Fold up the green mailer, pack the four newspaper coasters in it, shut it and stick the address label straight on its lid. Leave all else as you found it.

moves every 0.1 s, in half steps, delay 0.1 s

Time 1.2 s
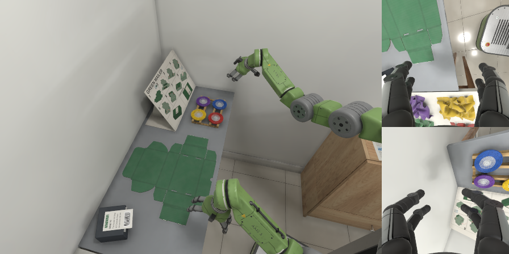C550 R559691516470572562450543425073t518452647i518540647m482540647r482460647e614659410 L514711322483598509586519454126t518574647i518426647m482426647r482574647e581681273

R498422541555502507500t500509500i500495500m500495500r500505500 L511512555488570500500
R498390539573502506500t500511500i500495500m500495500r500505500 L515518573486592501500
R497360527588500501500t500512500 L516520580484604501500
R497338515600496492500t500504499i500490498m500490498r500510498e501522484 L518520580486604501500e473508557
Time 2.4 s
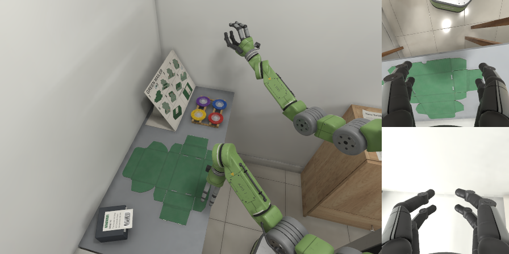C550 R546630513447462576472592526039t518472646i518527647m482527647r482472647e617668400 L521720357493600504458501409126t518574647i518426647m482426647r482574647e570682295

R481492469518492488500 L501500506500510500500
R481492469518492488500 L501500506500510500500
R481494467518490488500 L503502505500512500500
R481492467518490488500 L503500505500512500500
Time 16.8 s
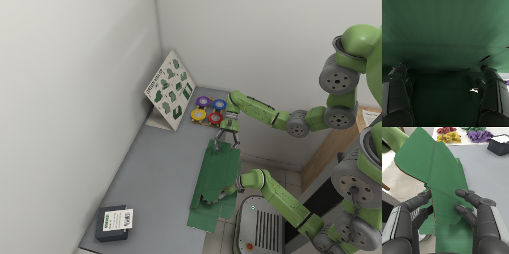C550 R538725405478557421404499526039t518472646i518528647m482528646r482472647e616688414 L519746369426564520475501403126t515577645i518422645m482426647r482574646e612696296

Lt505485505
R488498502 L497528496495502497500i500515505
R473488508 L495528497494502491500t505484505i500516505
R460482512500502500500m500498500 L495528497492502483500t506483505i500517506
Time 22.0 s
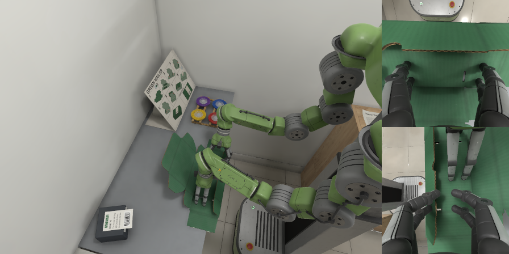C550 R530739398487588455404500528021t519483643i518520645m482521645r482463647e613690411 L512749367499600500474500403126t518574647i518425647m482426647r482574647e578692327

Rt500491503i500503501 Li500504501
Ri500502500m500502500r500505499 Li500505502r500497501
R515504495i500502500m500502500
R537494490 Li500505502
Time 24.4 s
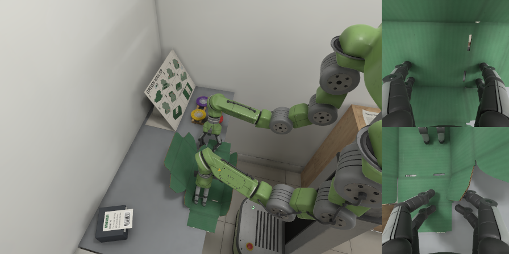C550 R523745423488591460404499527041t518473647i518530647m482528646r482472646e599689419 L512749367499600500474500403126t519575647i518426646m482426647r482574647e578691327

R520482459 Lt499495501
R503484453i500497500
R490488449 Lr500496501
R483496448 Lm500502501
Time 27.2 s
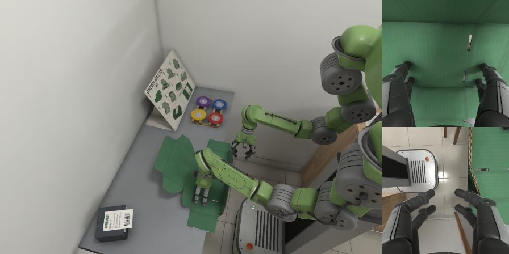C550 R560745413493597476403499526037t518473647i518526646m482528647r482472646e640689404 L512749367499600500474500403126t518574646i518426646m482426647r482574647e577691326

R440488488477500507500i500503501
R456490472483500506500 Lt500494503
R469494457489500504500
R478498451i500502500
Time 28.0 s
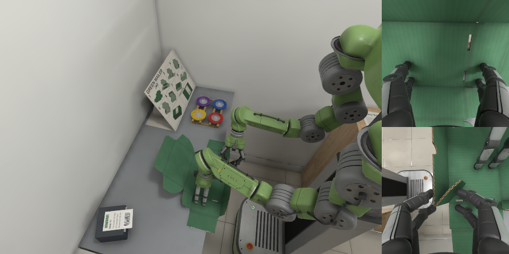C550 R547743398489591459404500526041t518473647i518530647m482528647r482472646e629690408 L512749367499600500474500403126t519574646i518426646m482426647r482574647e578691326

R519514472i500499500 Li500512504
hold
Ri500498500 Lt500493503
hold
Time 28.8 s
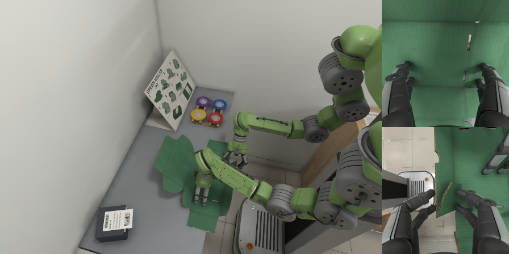C550 R548745395489591459404500526039t518473647i518528647m482528647r482472646e632690408 L512749367499600500474500403126t519574647i518426647m482426647r482574647e577691326

R470494535
R492496540 Lt499494502
R505494546 Lm500502501
R513490553 Li500513503
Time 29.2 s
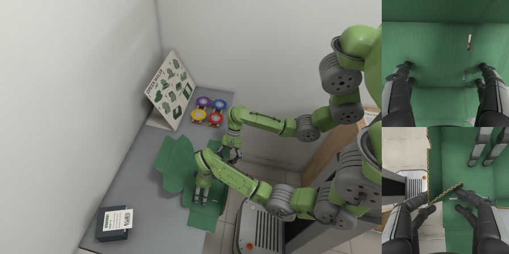C550 R543744402489591459404500526041t519472647i518528647m482528647r482472646e625690409 L512749367499600500474500404126t519574647i518426647m482426647r482574647e577691327

R518486560500498500500
R520486557498482511500
R516484550497458525500
R513486544495436538500
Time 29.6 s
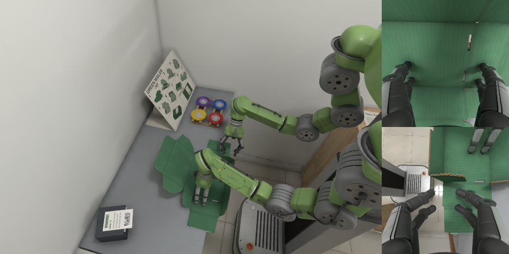C550 R547740415487589457402494517040t519472647i518528647m482528647r482472646e624689409 L512749367499600500474500403126t518574646i518426646m482426647r482574647e578691326

R511488543493418548500
R513494542497414554500
R515500546501418555500
R520506547502422559500
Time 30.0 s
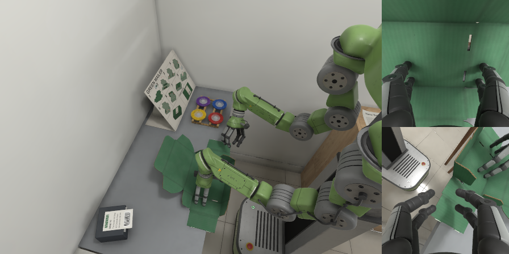C550 R551738425484582445417458462039t519472647i518528647m482528647r482472646e621690411 L512749367499600500474500403126t518574646i518426646m482426647r482574647e578691326

R523512551503420563500 Li500512505
R519518543503432555500
R514522530504452538500
R507532515502472522500
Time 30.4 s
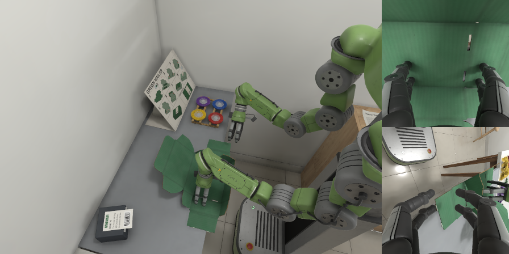C550 R555740434482576437465435432039t519472647i518528647m482528647r482472646e617692416 L512749367499600500474500403126t518574647i518426647m482426647r482574647e578691326

R498548500
R494548491 Lt500494503i500512504
R492532483
R490516471
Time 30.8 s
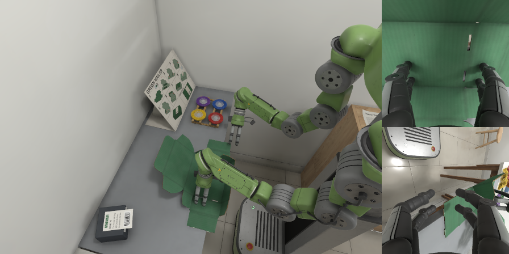C550 R555749435482574435481433429039t519472647i518528647m482528647r482472646e616695417 L512749367499600500474500403126t518574647i518426647m482426647r482574647e578691326

R487504458 Lt500494502i500512503m500501500
R487496456
R491490467502500500500
R492472481508500498500
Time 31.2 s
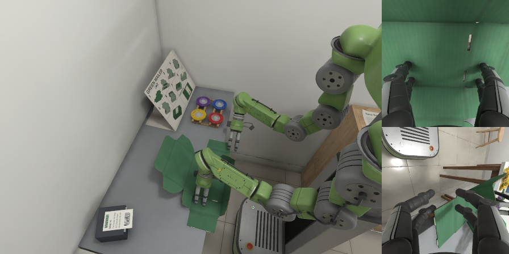C550 R553750427483575436480433428039t519472647i518528647m482528647r482472646e619696414 L512749367499600500474500403126t519574647i518426647m482426647r482574647e577691327

R491450487514500497500 Lt500495502i500512504
R487436484519500494500 Lm500501501
R481432475523500493500
R474434462529500492500r500501500
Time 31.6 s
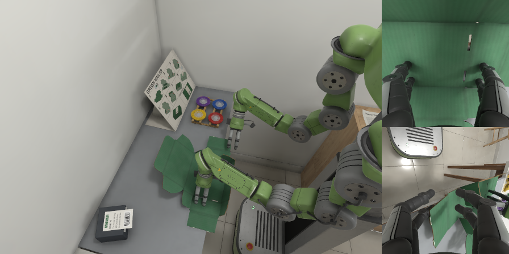C550 R552741424484581444479442422039t519472647i518528647m482528647r482471647e621694411 L512749367499600500474500404126t519574647i518426646m482426646r482574647e577691327

R470438451533500491500r500502500 Lt499495501
R468446441534500489500
R466456433534500489500r500503500
R468466425533500491500r500504500 Lr500497502
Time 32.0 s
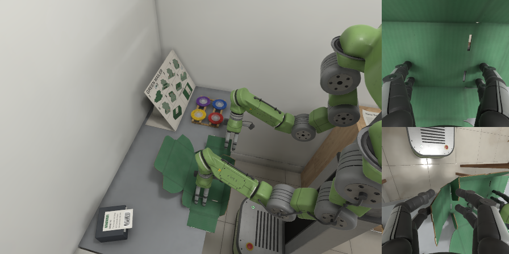C550 R545727413491595469475468409039t519472647i518528647m482528647r482470647e621690410 L512749367499600500474500403126t518575646i518426646m482426647r482574647e578691326

R472478420527500492500
R482488442515498495500r500504499
R494498481 Lt500495502r500497501
R506506527490500502500 Li500512505
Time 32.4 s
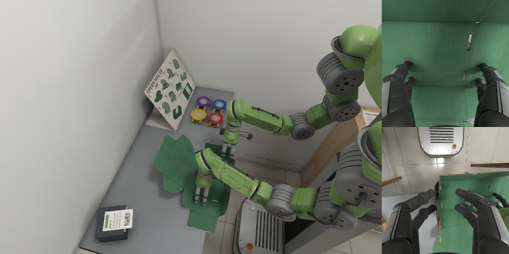C550 R541723401496599486474485405039t519472647i518528647m482528647r482472647e616687409 L512749367499600500474500403126t518574646i518426646m482426647r482574647e578691326

R515512566479500506500r500503499 Lm500501500
R521528585471500508500 Lt500495502
R522544587467500509500
R520540578473500508500r500500501 Lr500497501
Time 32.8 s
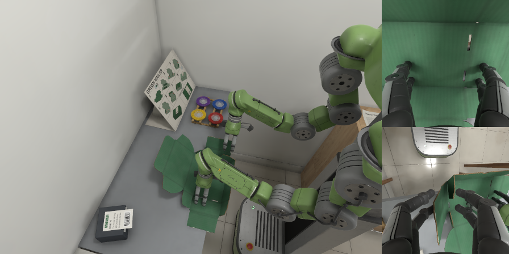C550 R544727414491595469475468409039t519472647i518528647m482528647r482474646e619688410 L512749367499600500474500404126t518574646i518426647m482426647r482574647e578691326

R517522566485500505500r500498501 Lt500494503
R512496551
R509476533
R491456506511500496500 Lt499494502i500511503
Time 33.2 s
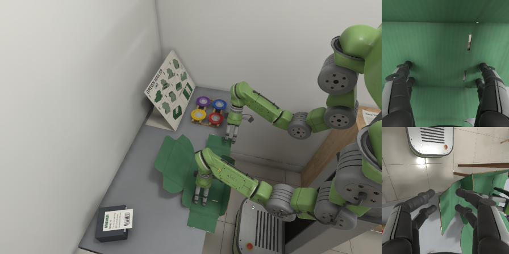C550 R548729427488590459477457413039t519472647i518528647m482528647r482473647e619689412 L512749367499600500474500404126t519574647i518426647m482426646r482574647e577691326

R465440477527500491500e480456502 Le505506497
R444450456536500489500e471452500 Lt499495502e507508496
R434474446537498490500e458466496
R431506441533494493500e447490492
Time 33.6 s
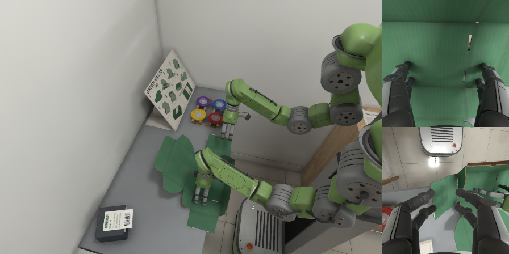C550 R540719423494597478475477406039t519472647i518528647m482528647r482473647e614681413 L512749367499600500474500403126t518574647i518426647m482426646r482574647e577691327

R430532437529490494500e446504486
R440542445522490496500e448512484 Le507510496
R452538457516492499500 Lt500495501
R470526473510494500500
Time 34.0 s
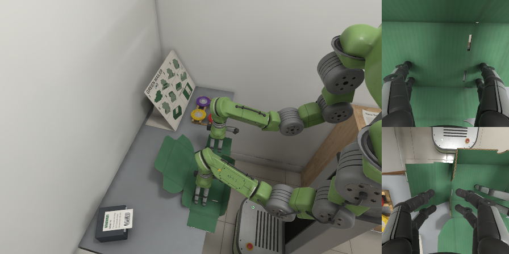C550 R527725411500600498480497402039t519472647i518528647m482528647r482473647e603681410 L512749367499600500474500403126t518574647i518426647m482426646r482574647e577692327

R488512490 Lm500501501
hold
hold
hold
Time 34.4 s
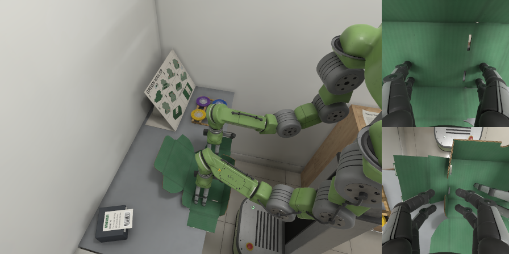C550 R524728409500600501482501402039t519472647i518528647m482528647r482473647e599682409 L512749367499600500474500404126t519574646i518426646m482426647r482574647e577692327

hold
R498502500
R496504501
hold
Lt499495502
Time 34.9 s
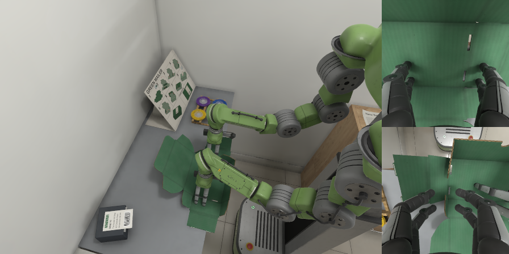C550 R524728409500600501482500402039t519472647i518528647m482528647r482473647e599682409 L512749367499600500474500404126t519574646i518426646m482426647r482574647e578692326

hold
hold
R496512501t500505500i500494500m500494500r500506500
R495524503
R496530503t500505500i500494500m500494500r500506500
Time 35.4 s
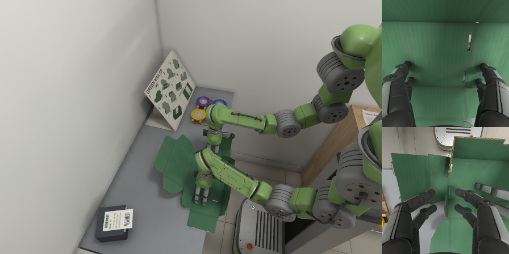C550 R524730409500600501482501402034t519475647i518525647m482525647r482475647e599682409 L512749367499600500474500403126t518574646i518426646m482426647r482574647e578692326

R498532500t500505500i500494500m500494500r500506500
R498532500t500505500i500494500m500494500r500506500 Lt500494502
R498532498t500505500i500494500m500494500r500506500 Lt500494503r500496501
R500528498t500505500i500494500m500494500r500506500 Li500512504m500502500
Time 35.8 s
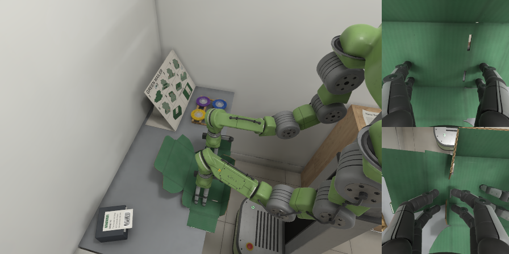C550 R524736410500600501482501402023t519480647i518519647m482519647r482481647e599685409 L512749367499600500474500403126t518574646i518426646m482426647r482574647e578692326

R500520498t500505500i500494500m500494500r500506500 Lt499493503
R498510500t500505500i500494500m500494500r500506500
Rt500505500i500494500m500494500r500506500 Lr500497501
Rt500505500i500494499m500494499r500506499 Lt499494502i500512505
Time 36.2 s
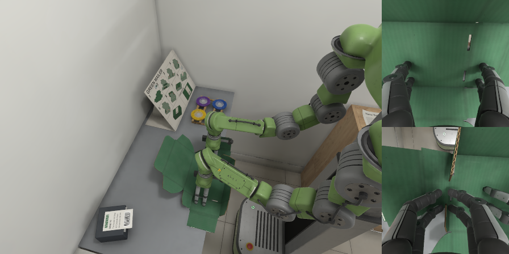C550 R524740410500600500482500402010t519487647i518512647m482512647r482488647e600686409 L512749367499600500474500404126t518574647i518426646m482426646r482574646e577692327

R500500498t500505500i500494499m500494499r500506499
Rt500505500i500495500m500499500r500501500 L507524494502502502500m500502501
R499500496500502500500t500503500i500499500m500499499r500502499 L507524496501502504500
R498502488500514500500t500505497i500492496m500490495r500510495 L507524494501502506500
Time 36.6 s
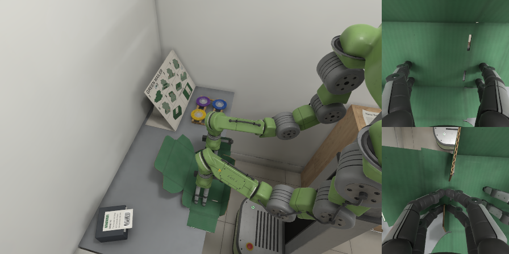C550 R524740410500600501482500402000t519492647i518506647m482509647r482492647e600686409 L512749367499600500474500404126t518574647i518426647m482426646r482574646e578692326

R495506476498530498500t500506496i500490494m500488494r500512494 L509522494502500510500i500512504r500498501
R494510460496552499500t500502499i500496498m500494498r500506498 L509524494502500512500t499495502i500511503m500500501
R492514451496568501500 L507524496504502511500t500495502m500499500r500501500
R496520458498562502500t500502499 L507524494502502510500
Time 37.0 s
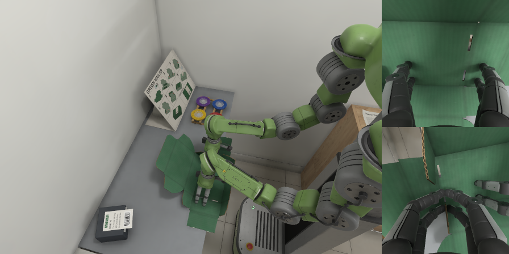C550 R523741403500600499455499411000t519493646i518505646m482508646r482493646e599685408 L512749367492600502474500403126t518575647i518426647m482427647r482572647e581693325

R500522469497548507500 L507524494502502510500r500502499
R507524482499532516500
R510526490501520526500
R511526494504512530500 L505524495500500502500
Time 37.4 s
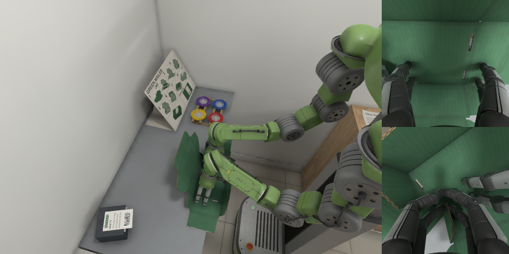C550 R523746398490600500429493430000t519493646i518506646m482509647r482493646e603686407 L513748367487599504474500404126t519575647i518427647m482426647r482573646e584694323

R509526496506506529500
R506526499506502519500t500501500 Li500510503
R502534498t500508497i500485493m500483492r500516492
R500536498t500515493i500474485m500472484r500527484 Lt501494502
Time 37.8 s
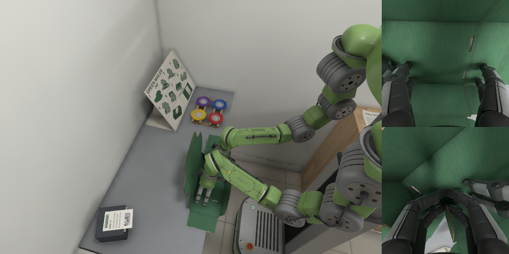C550 R524747398473596504428483433000t518495644i518507646m482509647r482493647e615690408 L513748367486599504474501403126t518575646i518427647m482426647r482574646e584694323

Rt500518491i500470481m500468480r500531480 Li500509503
hold
Li500509503
R502534500502500498500 L505522495t501493501i500508501m500503499r500496500
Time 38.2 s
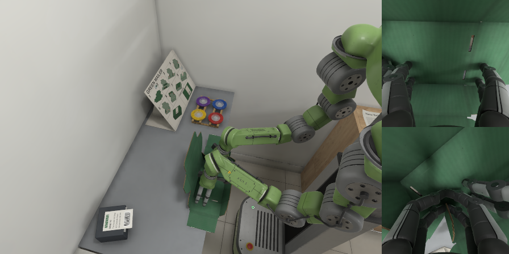C550 R524748397473596503428482433000t518496643i518506645m482508647r482495646e615690408 L513748367486599504474500403126t518575646i518427647m482426647r482574646e584694323

R500538500500500488500 L507506496t501490501i500510500m500508500r500491500
R498540500498500478500 L510486500t501486501i500513500m500512500r500488500
R500542500498500478500 L510464500500500502500t500487500i500513500m500512500r500488500
R500542502498500482500i500471483r500529482 L508446498503500504500t500492500i500512500m500511500r500488500
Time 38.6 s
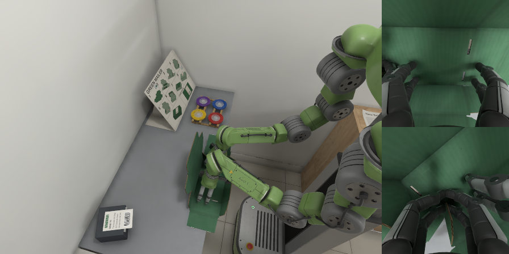C550 R523748397480598501427486434000t518496643i518505645m482508646r482495645e611689407 L515747367487599504474500404115t519566647i518436647m482434647r482565647e586694322

L511438492505496505500t500495500i500512500m500511500r500488500
R504540501501500494500 L511434485508492509500t500495500i500512500m500511500r500488500
R504540501 L511446482512486508500t500494500i500512500m500511500r500488500
L510462478519480504500t500493500i500512500m500511500r500488500
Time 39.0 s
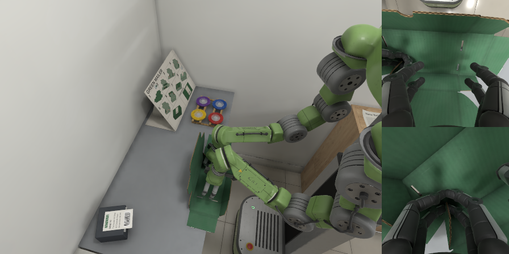C550 R523748397488599499426490433000t518496643i518505644m482507646r482495645e606688407 L518732364480598508478504403088t518556647i518452647m482450647r482548647e590693319

L506474468533466500500t500491500i500512500m500512500r500488500
L504480458546450495500t500491500i500512500m500512500r500488500
L502486449557438488500t500491500i500512500m500512500r500488500
L501490445564432483500t500491500i500505500m500506500r500495500
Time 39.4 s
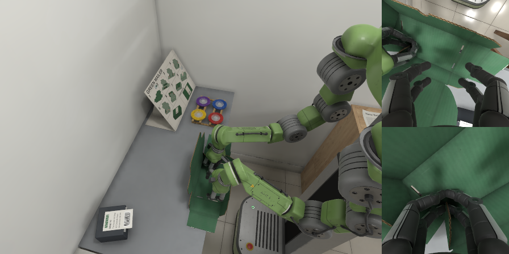C550 R523748397488599499426490433000t518496643i518505644m482507646r482495645e606688407 L520726357476593528508531405063t518545647i518466647m482464647r482534647e600692313

L497494444565432479500t500490500i500505500m500505500r500495500
L490498443561436471500t500488500m500504500e537500521
L480508443550446457500t500496499i500507499m500507499r500493499e484502522
L472516444540460445500t500488497i500520494m500521494r500480494e437504511
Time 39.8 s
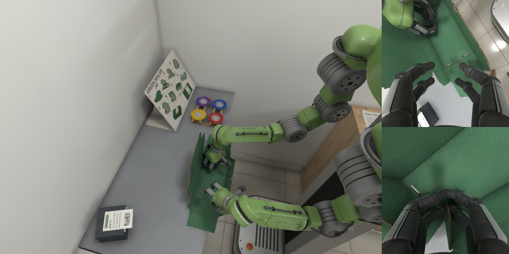C550 R523748397488599499426490434000t518496643i518505644m482507646r482495645e606688407 L520724345471578556556561444045t518532647i518472647m482470647r482528647e613691314

Re506512501 L468524451527474441500t500496500i500499500m500501500r500501500e411496494
L470530461517486442500t500491498i500506498m500508498r500494498
L469530468510492441500t500502502i500489503m500490503r500510503
L468532472506494442500t500502501
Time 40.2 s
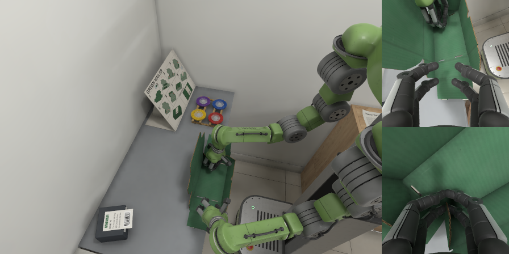C550 R523748397488599499426490433000t518496643i518505644m482507646r482495645e606688407 L516728336489574567584543466031t518526646i518479645m482479645r482521645e596691313

L460542475505494444500r500507502
L451550481502494451500m500497500
L442548497496494468500i500499500
L433542514489496488500
